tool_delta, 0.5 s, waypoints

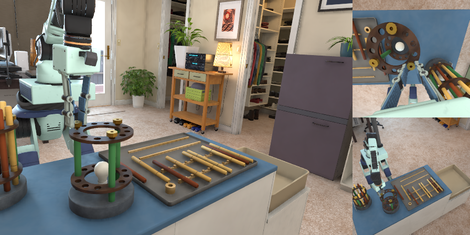R -249 187 643, -7 100 6, -56 1 -83, 24. Base. Camera 1131, 2 25 97, 100 -7 0

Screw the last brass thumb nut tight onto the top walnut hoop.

R500500500500502500476 B500500500
